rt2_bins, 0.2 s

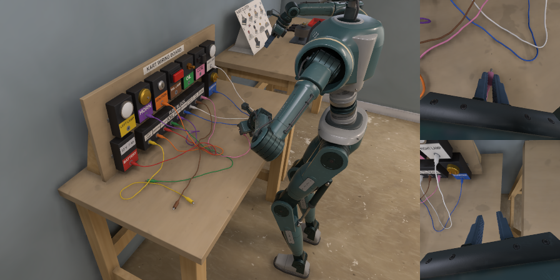R 441 -362 280, 49 13 -86, 26 -96 1, 28. L 345 126 41, 52 -40 -75, -62 -78 -1, 11. Base. Camera -104 1259 882, 39 -71 -59, -88 -48 -1

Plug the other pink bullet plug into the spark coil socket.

0 128 128 128 128 128 128 191 145 116 150 128 128 141 255 128 128 128
